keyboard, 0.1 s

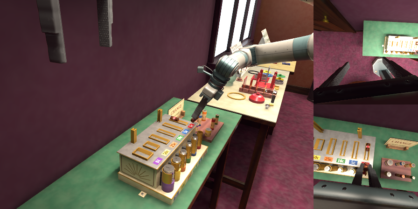R 196 480 929, -33 92 20, 51 0 86, 18. L -123 88 416, 0 100 0, 34 0 94, 128. Base. Camera 673, 2 43 90, 100 -4 0

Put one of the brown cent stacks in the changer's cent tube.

R> d3 f2 s2 k2 l4 x18
